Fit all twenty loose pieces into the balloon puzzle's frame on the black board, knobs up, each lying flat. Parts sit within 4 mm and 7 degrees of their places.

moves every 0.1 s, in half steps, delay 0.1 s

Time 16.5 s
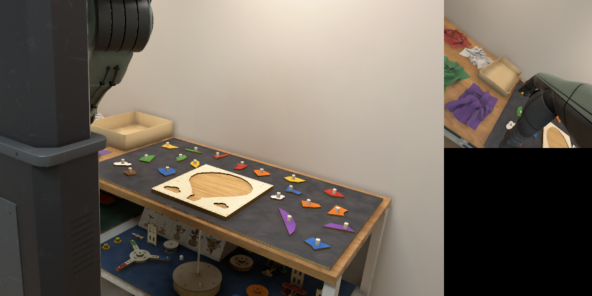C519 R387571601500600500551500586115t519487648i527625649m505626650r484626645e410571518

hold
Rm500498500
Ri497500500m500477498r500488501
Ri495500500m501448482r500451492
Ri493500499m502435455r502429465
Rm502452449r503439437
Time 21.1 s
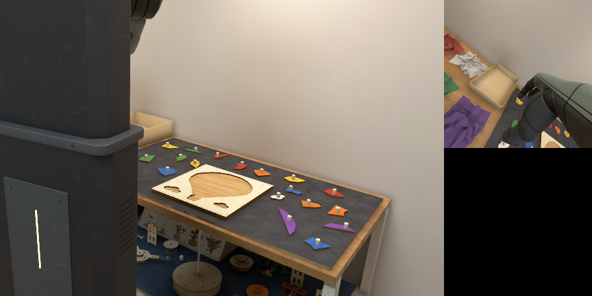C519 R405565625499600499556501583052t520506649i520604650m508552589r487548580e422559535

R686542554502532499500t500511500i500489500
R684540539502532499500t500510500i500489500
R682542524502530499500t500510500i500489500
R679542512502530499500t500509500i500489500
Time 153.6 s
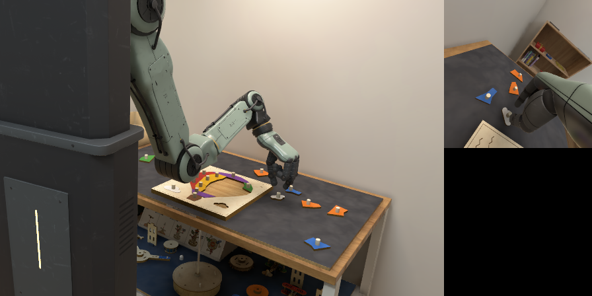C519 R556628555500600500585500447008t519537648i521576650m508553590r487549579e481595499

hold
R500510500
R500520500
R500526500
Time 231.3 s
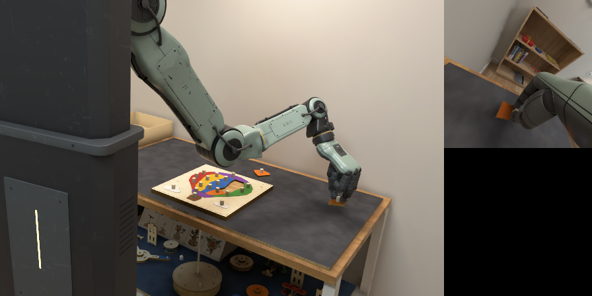C519 R596626537500600500573500432000t519542649i522569650m508554578r487550570e504584501

R454486513500454500500
R447488517500444500500
R443492518500438500500
R441498519500436500500
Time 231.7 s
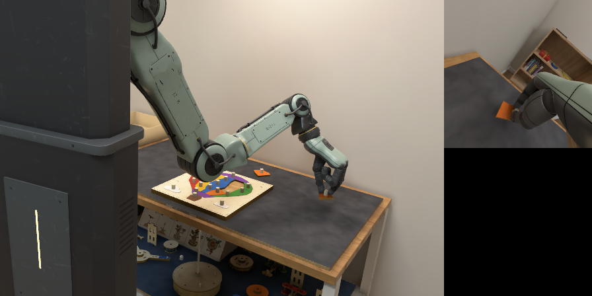C519 R585624540500600500594500467000t519542649i522569650m508554578r487550570e492593493

R441500519500436500500
R441500519501436502500
R440502520501436502500
R440502520501436502500
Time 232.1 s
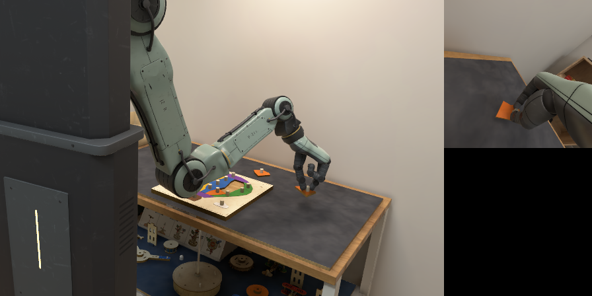C519 R572624544501600499599500515000t519542649i522569650m508554578r487550570e482599484

R441500519501436502500
R441500519501436502500
R441502519501436502500
R441502519502436503500
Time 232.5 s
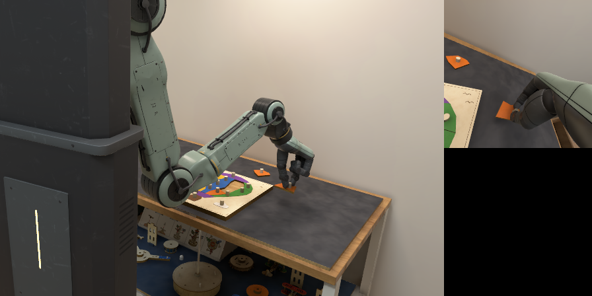C519 R559624548501600499580500560000t519542649i522569650m508554578r487550570e475602477

R442502520502436503500
R442500520501436502500
R441500519501436502500
R441502519500436504500
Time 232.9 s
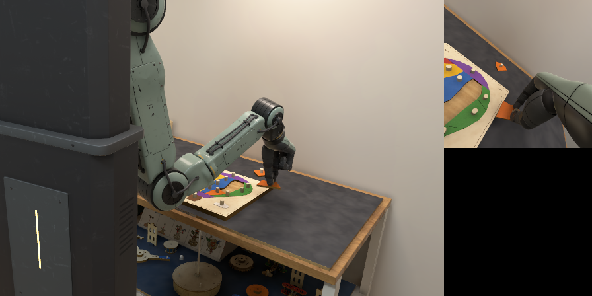C519 R545623552502600500542500591000t519542649i522569650m508554578r487550570e474602476

R441502519500436504500
R440502520499436503500
R441502521499436503500
R442502520500436504500
